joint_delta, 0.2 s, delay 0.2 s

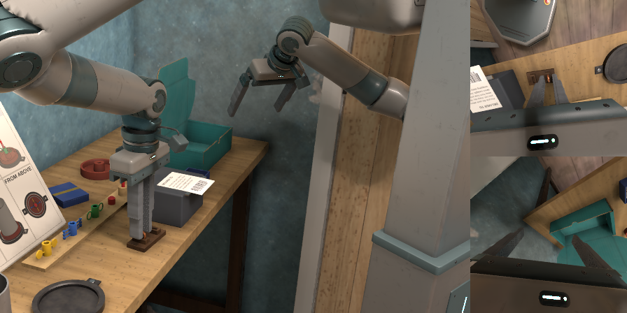R joints 5 12 -37 123 -14 -98 47, 505 -132 150, 55 -12 -83, 21 98 0, 128. L joints 22 63 -76 124 37 -70 93, 301 333 39, 0 0 -100, -44 90 0, 20. Torso joints 931. Base. Camera -508 824 575, 69 -61 -37, -64 -76 6

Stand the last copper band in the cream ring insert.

L500500500499502501499490 B500500500
